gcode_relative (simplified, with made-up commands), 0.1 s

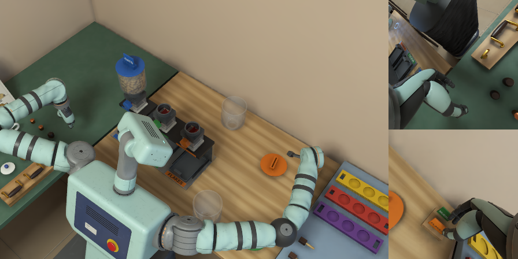R 716 -421 83, -1 0 -100, 99 -10 -1, 20, tips 13 23 104, 17 55 105, 3 56 105. L 291 497 123, 6 54 -84, 4 84 54, 31, tips 13 -9 104, 12 -69 105, 5 -37 62. Base. Camera -247 -555 1478, 48 35 -80, 58 -81 -1

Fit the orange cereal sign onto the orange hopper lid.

T1 G91 G1 X1.2 Y0.2 Z-0.4 A0.0 B0.0 C0.0 S20.1
T2 G91 G1 X0.0 Y0.0 Z0.0 A0.0 B0.0 C0.0 S31.3
